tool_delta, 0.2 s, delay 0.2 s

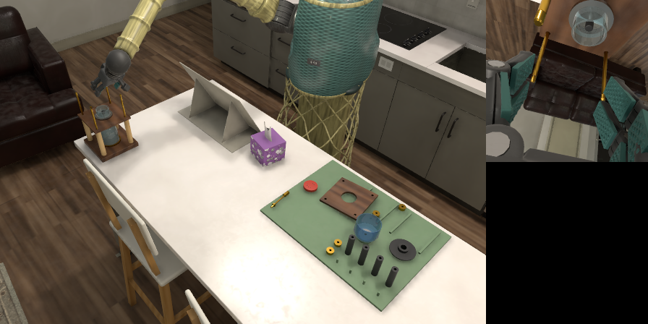R -551 932 1469, -47 74 47, -72 -2 -69, 76. Base. Camera 1250, 0 67 74, 100 -1 0

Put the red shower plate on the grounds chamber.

R577461482495509492499 B500500500
